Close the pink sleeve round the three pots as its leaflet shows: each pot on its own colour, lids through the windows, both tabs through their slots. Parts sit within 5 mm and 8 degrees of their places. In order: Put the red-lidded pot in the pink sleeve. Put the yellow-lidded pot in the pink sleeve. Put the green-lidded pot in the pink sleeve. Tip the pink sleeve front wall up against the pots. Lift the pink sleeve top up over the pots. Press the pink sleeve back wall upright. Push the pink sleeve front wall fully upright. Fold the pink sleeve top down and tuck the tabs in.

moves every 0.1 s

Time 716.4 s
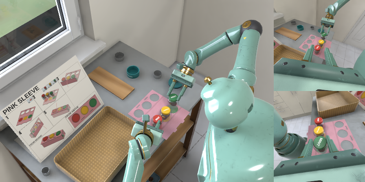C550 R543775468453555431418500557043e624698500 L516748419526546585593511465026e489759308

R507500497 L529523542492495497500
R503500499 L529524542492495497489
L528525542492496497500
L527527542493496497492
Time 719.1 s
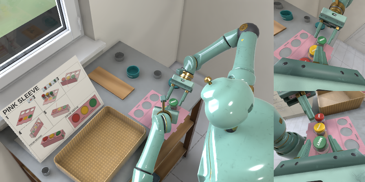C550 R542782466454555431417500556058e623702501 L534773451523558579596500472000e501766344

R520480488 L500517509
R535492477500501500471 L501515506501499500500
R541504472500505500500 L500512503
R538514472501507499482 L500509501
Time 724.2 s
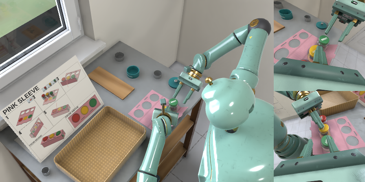C550 R549775465447558437423500564046e629693496 L535780455521554581597501474000e505771344

R462496531499500499527
R458502534
R457506534499500499525
R458510532499500499500
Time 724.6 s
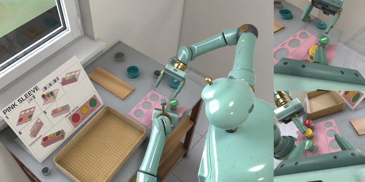C550 R533774478449557436423502563099e622705502 L535780455521554581597501474000e505771344

R461516531499500499500
R474530521500501499503
R488541510
R496537502
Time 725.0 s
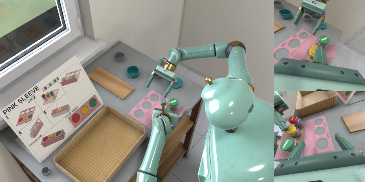C550 R522787487449557436423504564102e616731504 L535780455521554581597501474000e505771344

R499526500
R500514499
R500506500
hold
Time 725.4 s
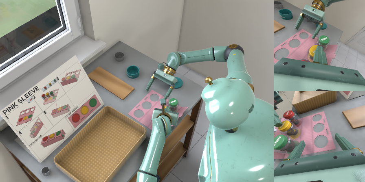C550 R522792486449557436423503564102e615736503 L535780455521554581597501474000e505771344

hold
hold
hold
R500501500
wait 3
R500504500
R501506499
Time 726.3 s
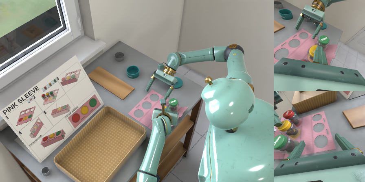C550 R522793486449558436423503564102e615736503 L535780455521554581597501474000e505771344

R502506498
R502505498
R503503498
R504502498
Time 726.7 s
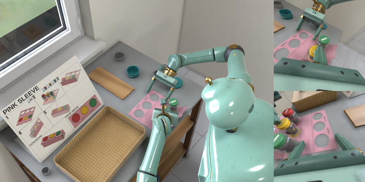C550 R523794485449557436423502564102e616736503 L535780455521554581597501474000e505771344

R503501498499500499500
R502499499
R502495499
R502492499
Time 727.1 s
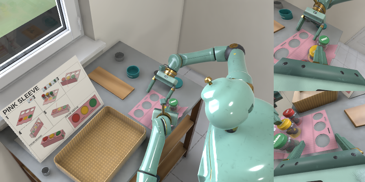C550 R523794485448557436423502564103e616735503 L535780455521554581597501474000e505771344

R500494500
R499499502
R498504502
R498508502
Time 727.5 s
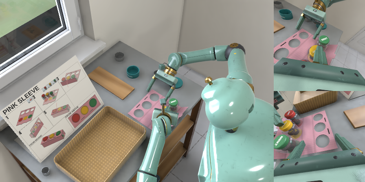C550 R523793486449557436423503564102e616735503 L535780455521554581597501474000e505771344

R499507501
hold
hold
hold
R501500499499500498500
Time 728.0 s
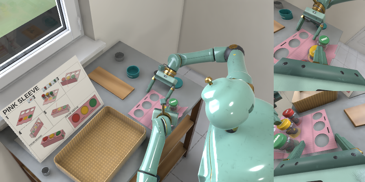C550 R523794486449557436423503564102e616736503 L535780455521554581597501474000e505771344

R503499498497500496500
R502494499494500493500
R501488499492500490500
R502480499490500488500
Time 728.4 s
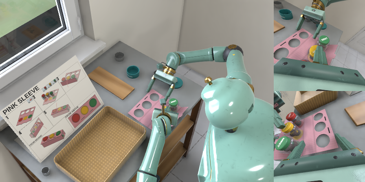C550 R523791485454557432424515564103e614737503 L535780455521554581597501474000e505771344

R502475498490500487500
R505472496491500489500
R508470493492499492500
R512470490495499495500
